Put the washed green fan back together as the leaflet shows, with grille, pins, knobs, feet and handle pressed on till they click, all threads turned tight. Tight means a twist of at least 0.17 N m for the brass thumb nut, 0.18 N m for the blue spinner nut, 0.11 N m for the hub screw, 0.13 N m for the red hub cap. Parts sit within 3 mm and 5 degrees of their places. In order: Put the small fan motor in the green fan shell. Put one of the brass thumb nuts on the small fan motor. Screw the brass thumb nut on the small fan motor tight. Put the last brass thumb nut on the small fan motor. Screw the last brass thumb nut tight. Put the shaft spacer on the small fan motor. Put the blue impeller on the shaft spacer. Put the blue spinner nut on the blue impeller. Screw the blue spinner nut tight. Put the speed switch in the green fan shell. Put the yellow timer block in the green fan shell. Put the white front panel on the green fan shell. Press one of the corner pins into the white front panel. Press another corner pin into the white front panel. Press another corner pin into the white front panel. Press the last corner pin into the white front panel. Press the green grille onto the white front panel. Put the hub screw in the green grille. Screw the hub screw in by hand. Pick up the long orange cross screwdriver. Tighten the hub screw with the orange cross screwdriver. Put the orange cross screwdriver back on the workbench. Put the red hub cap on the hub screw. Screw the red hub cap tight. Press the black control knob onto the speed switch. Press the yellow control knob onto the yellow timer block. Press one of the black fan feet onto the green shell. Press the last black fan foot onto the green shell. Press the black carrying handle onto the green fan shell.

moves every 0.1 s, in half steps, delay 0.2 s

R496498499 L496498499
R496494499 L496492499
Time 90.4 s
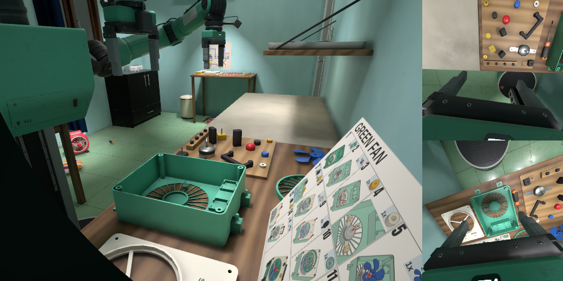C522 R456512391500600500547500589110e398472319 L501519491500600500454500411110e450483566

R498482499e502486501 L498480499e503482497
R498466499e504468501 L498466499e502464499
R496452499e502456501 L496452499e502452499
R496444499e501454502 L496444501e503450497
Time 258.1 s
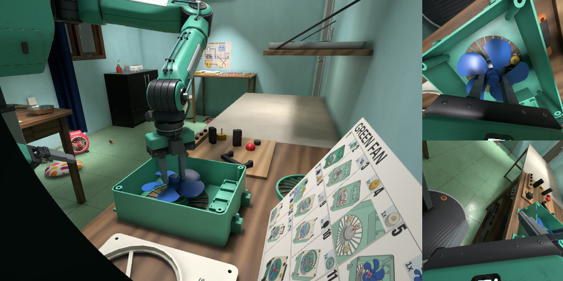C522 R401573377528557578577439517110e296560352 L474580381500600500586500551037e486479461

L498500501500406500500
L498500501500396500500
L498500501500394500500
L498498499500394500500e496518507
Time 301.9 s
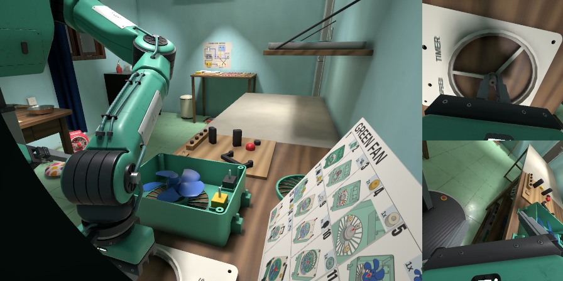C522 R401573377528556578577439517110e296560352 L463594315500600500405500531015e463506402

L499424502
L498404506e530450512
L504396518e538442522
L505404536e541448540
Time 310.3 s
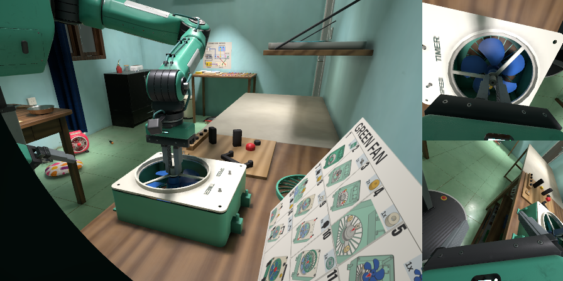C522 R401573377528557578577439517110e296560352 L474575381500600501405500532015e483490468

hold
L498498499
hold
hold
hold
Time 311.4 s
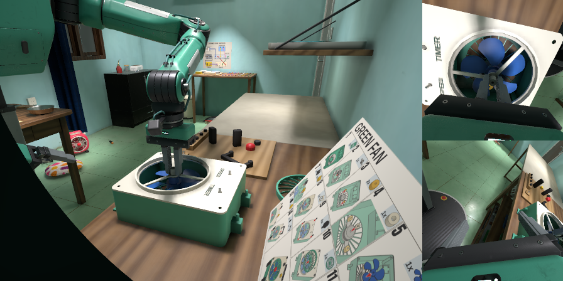C522 R401573377528557578577439517110e296560352 L474575381500600501405500532025e483490468

hold
L498486501
L497466503500500500507
L502452525
L507450560
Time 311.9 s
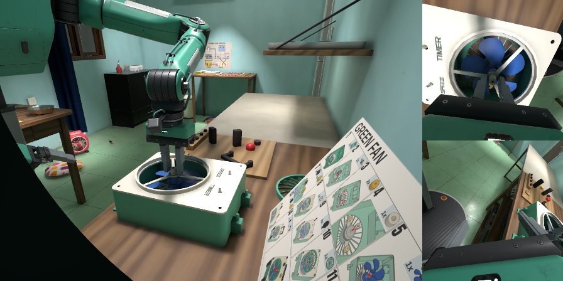C522 R401573377528557578578439517110e296560352 L474572382500600501405500532032e483489469

L509468589
L512492604
L514506609e469478601
L514510609
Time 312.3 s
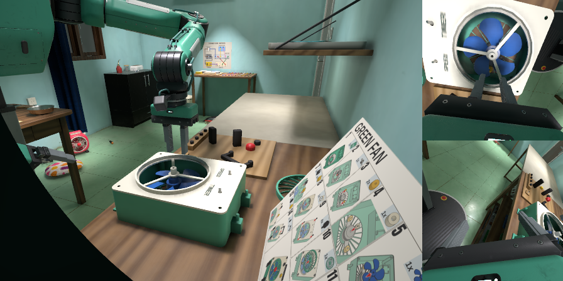C522 R401573377528557578577439517110e296560352 L476566398500600500405500532032e480484487

L515510607
L512510609
L514510609
L512510609
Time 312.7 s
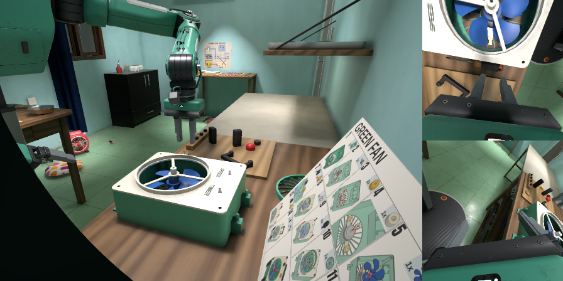C522 R401573377528557578578439517110e296560352 L480568422500600500405500532032e470480508

L514510609500488500500
L514510609500470500500
L512510609500452500500
L512508609500436500500
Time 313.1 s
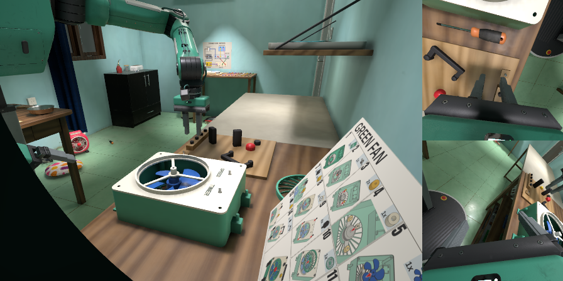C522 R401573377528557578577439517110e296560352 L484571449500600500402500518032e457475525

L512508609500426500500
L514510609500422500500
L514510609500424500500
L514510609500424500500
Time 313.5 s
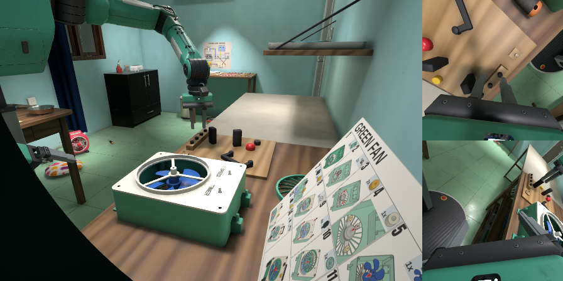C522 R401573377528557578577439517110e296560352 L486573469500600500404500472032e444470536

L512510609500424500500
L513512607500424500500
L511518590500438500500
L506528562500458500500
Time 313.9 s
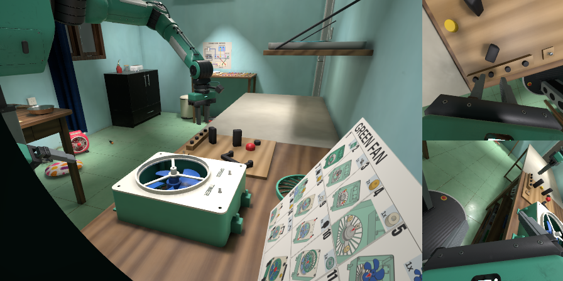C522 R401573377528557578577439517110e296560352 L489576493500600499435499424032e434465543

L502526532500478500500
L501514513
hold
hold
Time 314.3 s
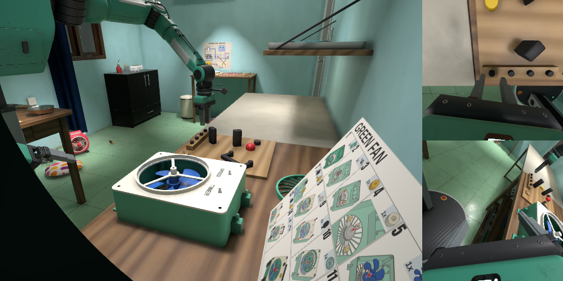C522 R401573377528557578578439517110e296560352 L491581502500600499452499413032e434465543

hold
hold
L498514499502500499500
L498530499
L499536498
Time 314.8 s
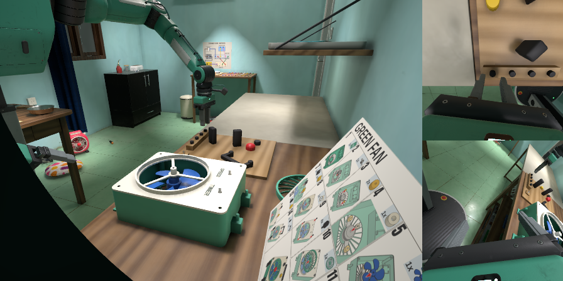C522 R401573377528557578577439517110e296560352 L491582502500600500451500413032e434465542

L498530499
L498516499
hold
hold
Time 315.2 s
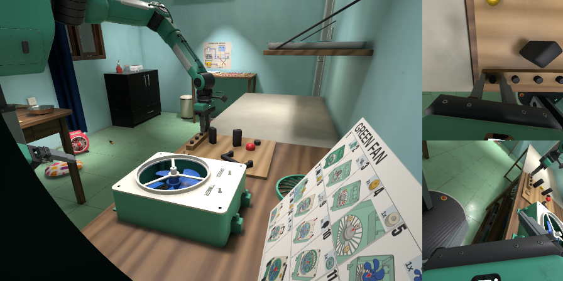C522 R401573377528557578578439517110e296560352 L491589502500600500451500413032e438468540

L498498499501500498468
hold
L498498499500500500500
hold
hold
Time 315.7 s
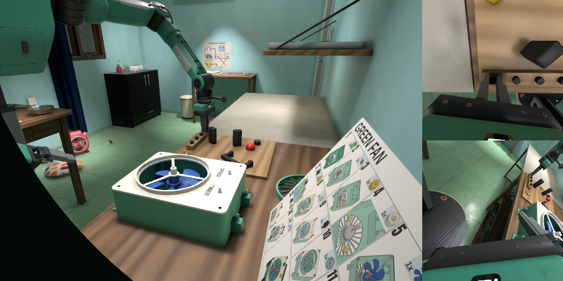C522 R401573377528557578578439517110e296560352 L491589502501600500451501413014e438468540

hold
L498476499
L496456493
L485450465
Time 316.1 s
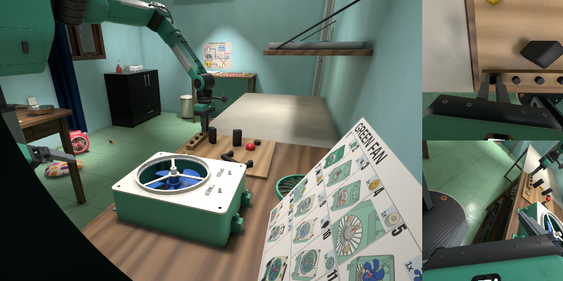C522 R401573377528557578578439517110e296560352 L491587502500600500451501413014e437467541

L472454433
L468464411
L464476401
L461480397
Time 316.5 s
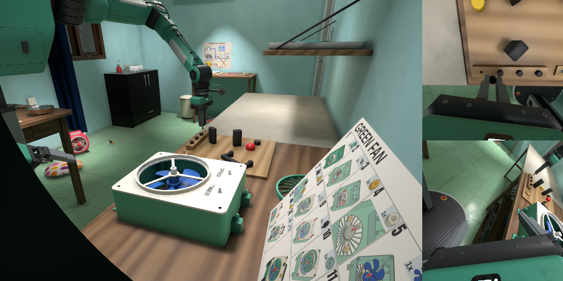C522 R401573377528557578577439517110e296560352 L487578490501600501451501413014e436466542

L459480396
L461480397e545520473
L461482397e551522464
L461480397e555522457
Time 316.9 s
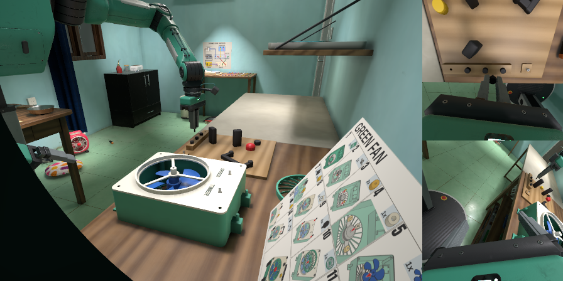C522 R401573377528557578577439517110e296560352 L479574468501600501451501413014e443470537

L461480397e558522451
L461480397
L461480397
L459480396
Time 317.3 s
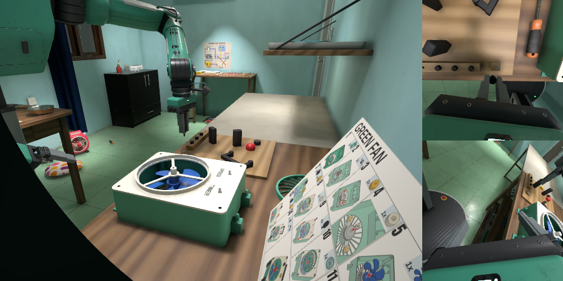C522 R401573377528557578578439517110e296560352 L471571445501600501451501413014e455475527

L461482397
L461482397e561528413
L462486401e557522410
L471502424
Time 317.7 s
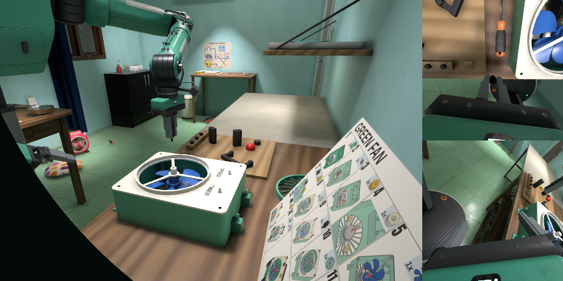C522 R401573377528557578578439517110e296560352 L464567423501600501451501413014e469481510

L482516452
L489514478498500501500
L494506492
hold
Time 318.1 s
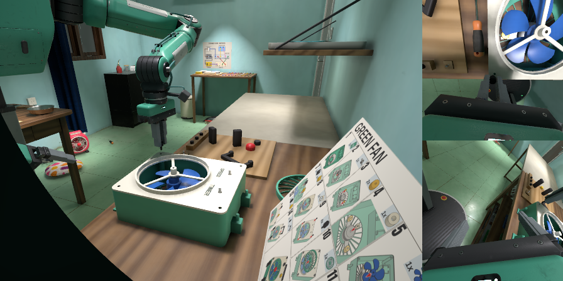C522 R401573377528557578578439517110e296560352 L460569412500600500451500413014e475485498

hold
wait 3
L496498499501500498500
L498500499
L498504499502500499500
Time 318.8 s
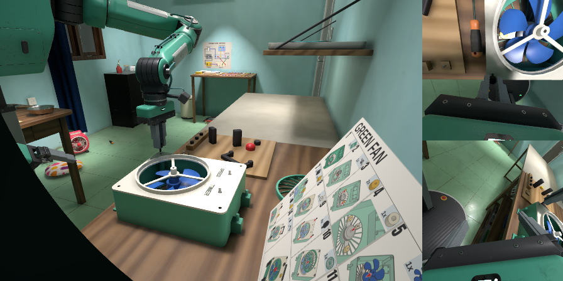C522 R401573377528557578578439517110e296560352 L459569411500600500451500413014e475486498

L498508499504500499500
L498510499
L498510499
L498508499
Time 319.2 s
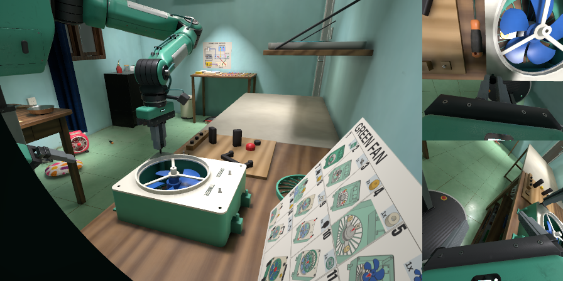C522 R401573377528557578578439517110e296560352 L459571411501600502451502413014e475487497

L498508499
L498510499
L498512499
L498512499
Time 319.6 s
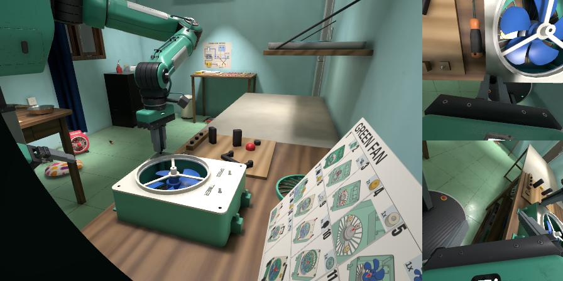C522 R401573377528557578577439517110e296560352 L459573411501600502451502413014e475488496

L498512499
L498516499
L498518499
L498518499
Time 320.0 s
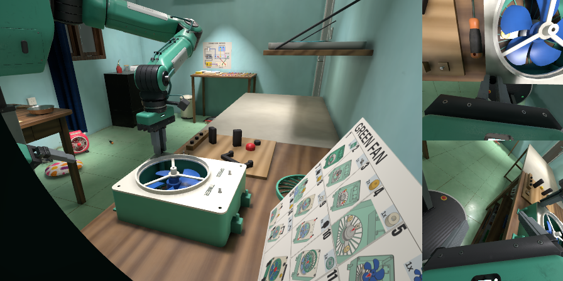C522 R401573377528557578577439517110e296560352 L459574411501600502451502413014e475488496

L498516499
L498498499
hold
hold
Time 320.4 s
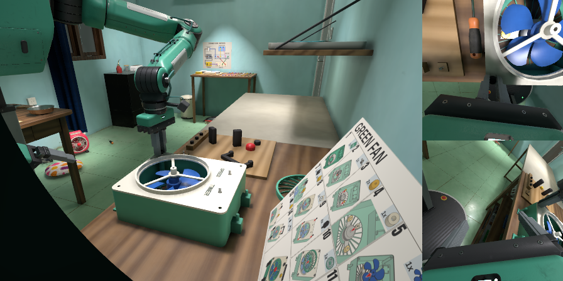C522 R401573377528557578577439517110e296560352 L459575411501600502451502413014e475489496

hold
hold
hold
hold
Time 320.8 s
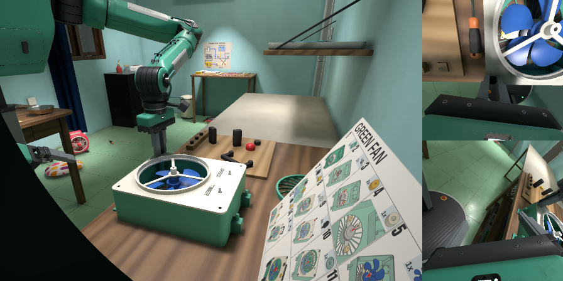C522 R401573377528557578577439517110e296560352 L459575412501600502451502413014e475489496

hold
hold
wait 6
L498498499500500500511
hold
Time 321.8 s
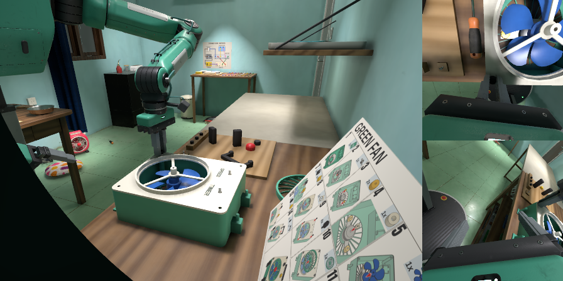C522 R401573377528557578578439517110e296560352 L459575412501600502451502413014e475489496

hold
hold
L498490501
L499472504
L508466525500500500507
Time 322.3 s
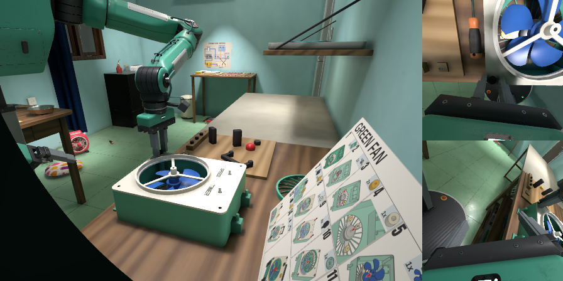C522 R401573377528557578578439517110e296560352 L459575412501600502451502413025e475488496

L518472558500498500500
L527486584498494499500
L531500595498494499500
L532512598500494500500
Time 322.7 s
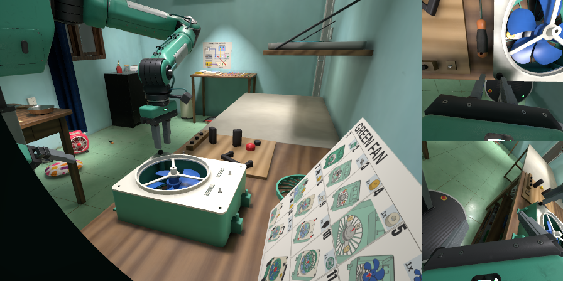C522 R401573377528557578577439517110e296560352 L463569422501600501453501412032e469483509

L532514598500494500500e444470572
L533514596500494500500e445466566
L534514596500494500500
L532514598500492500500
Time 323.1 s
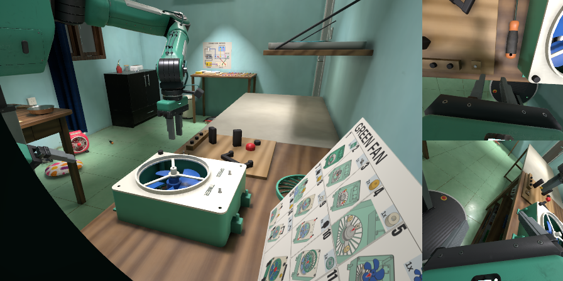C522 R401573377528557578578439517110e296560352 L471572443500600501457501410032e457476525

L531512599500492500500
L532512598500494500500
L533512596500494500500
L533514596500494500500
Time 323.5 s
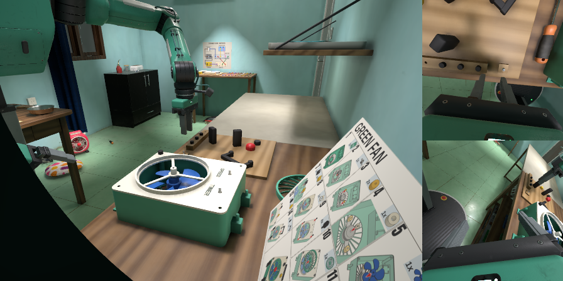C522 R401573377528557578577439517110e296560352 L477575462500600500461500408032e445471536

L533514596500494500500
L527516584500494500500
L520518563501494498500
L513514539
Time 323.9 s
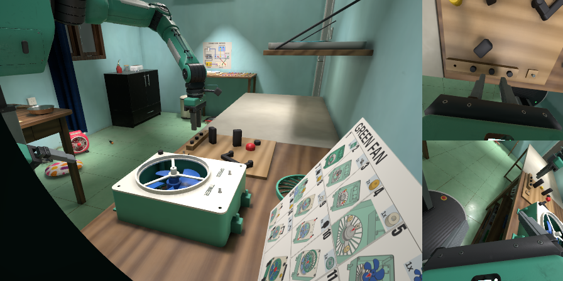C522 R401573377528557578578439517110e296560352 L484578483499600500465500406032e438467541

L506506518
L499500504500500500500
hold
L498498499
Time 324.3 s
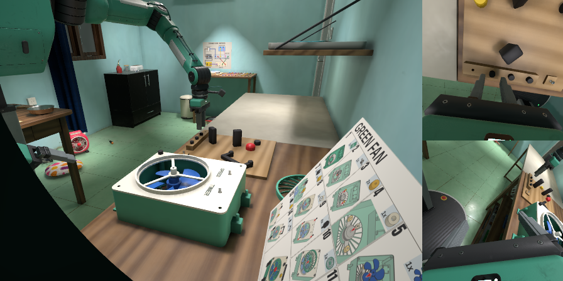C522 R401573377528557578578439517110e296560352 L487581490500600500467500406032e437467541

hold
hold
L496514499
L496530499
L498534499
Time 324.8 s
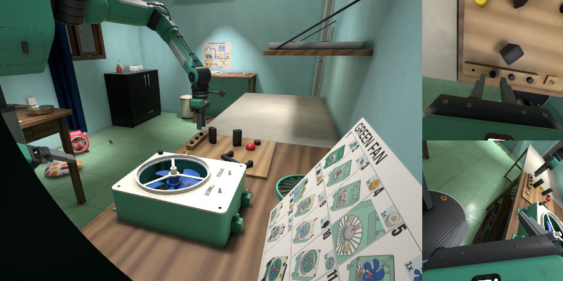C522 R401573377528557578577439517110e296560352 L487582490500600500467500406032e437467541

L498530499
L498518499
hold
hold
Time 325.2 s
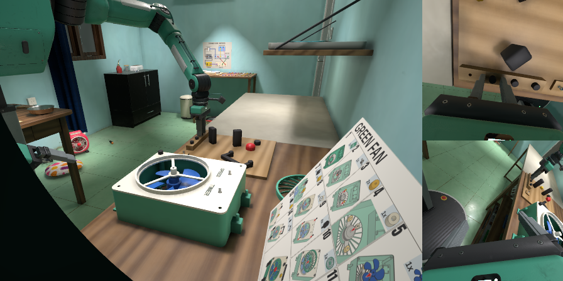C522 R401573377528557578578439517110e296560352 L487589490500600500467500406032e441470539

L496496499501500498468
hold
hold
L498498499
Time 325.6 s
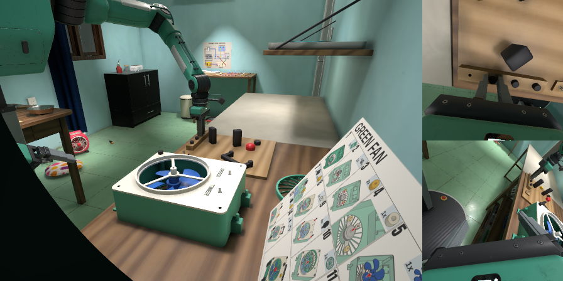C522 R401573377528557578577439517110e296560352 L487589490501600500467500406014e440470539

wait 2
L498480499
L495462495
L480452474
L462454448
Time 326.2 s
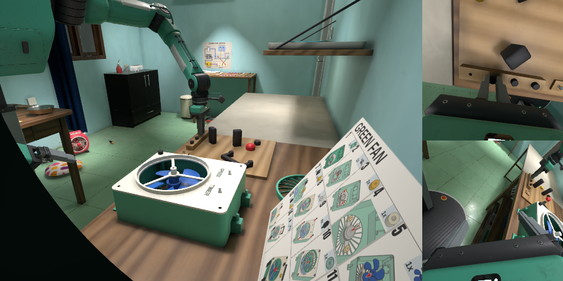C522 R401573377528557578578439517110e296560352 L486585490501600500467500406014e439468540

L449466428
L441480418
L440488414
L440488414
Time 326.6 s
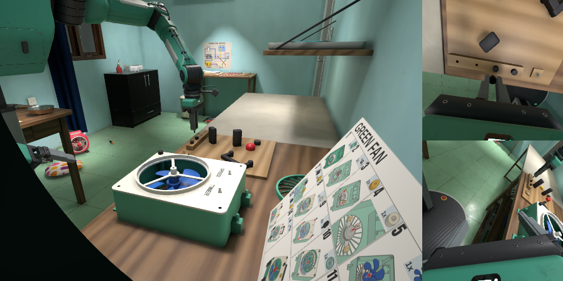C522 R401573377528557578578439517110e296560352 L475578474501600500467500406014e439468540

L438486413e543518472
L438486413e547520465
L441484412
L436488413
